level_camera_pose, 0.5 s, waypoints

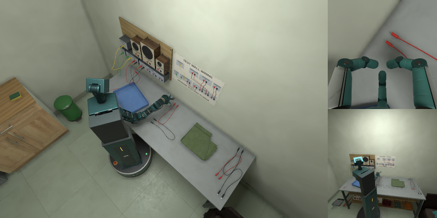R 42 1504 1005, 35 83 43, -43 55 -72, 22, tips 0 -19 137, 17 10 136, -16 9 137. Base. Camera 1620, 0 86 52, 100 0 0
R510876501535583543457555428022t500500500i500500500m500500500 B500500500

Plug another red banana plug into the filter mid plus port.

R521890499535585540444553436022i499500500
